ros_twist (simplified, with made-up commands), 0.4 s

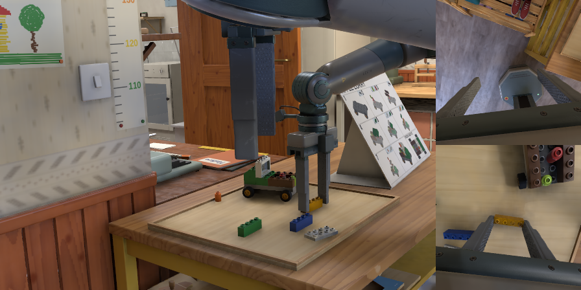R 489 -477 828, 0 1 -100, -53 -85 0, 64. L 515 88 1090, 0 0 -100, 0 -100 0, 128. Base. Camera 404 717 1212, 24 -95 -20, -97 -24 -5

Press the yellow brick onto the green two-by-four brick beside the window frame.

right_twist: {linear: {x: 0.002, y: -0.002, z: 0.042}, angular: {x: -0.02, y: 0.00, z: 0.03}}
right_gripper: {position: 0.050}
left_twist: {linear: {x: 0.000, y: 0.000, z: 0.000}, angular: {x: 0.00, y: 0.00, z: 0.00}}
left_gripper: {position: 0.128}
cmd_vel: {linear: {x: 0.000, y: 0.000}, angular: {z: 0.000}}
